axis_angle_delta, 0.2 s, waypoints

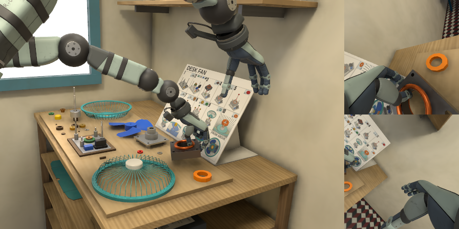R 621 -262 311, 0 0 -100, 100 0 0, 81, tips 13 -10 103, 18 89 104, 3 90 105, -11 90 102. L 693 -12 66, 0 0 -100, -87 50 0, 16, tips 13 -24 105, 17 -52 105, 7 -52 104, -9 -36 47. Base. Camera 122 -782 469, 50 81 -30, 86 -52 4

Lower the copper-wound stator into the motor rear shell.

right position: 0.0 0.0 0.0
left position: 0.3 1.5 1.1; rotation: 0.38 0.42 0.83 1.5; gripper: 0.0; thumb: 0.4 -3.8 -2.0; index: 0.0 1.8 -0.7; middle: -0.3 1.5 -0.7; ring: 0.0 0.0 0.0
base: 0.0 0.0 0.0
